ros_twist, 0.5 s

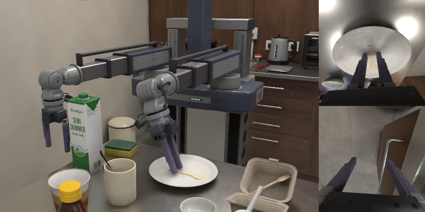R 659 -224 906, 0 0 -100, 0 100 0, 80. L 629 227 923, 1 37 -93, -100 1 0, 23. Camera 1422 624 1379, -83 -47 -29, -49 87 -1

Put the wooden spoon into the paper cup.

right_twist: {linear: {x: -0.001, y: -0.001, z: -0.002}, angular: {x: 0.00, y: 0.00, z: 0.00}}
right_gripper: {position: 0.080}
left_twist: {linear: {x: -0.001, y: 0.001, z: -0.002}, angular: {x: 0.00, y: 0.00, z: 0.00}}
left_gripper: {position: 0.000}
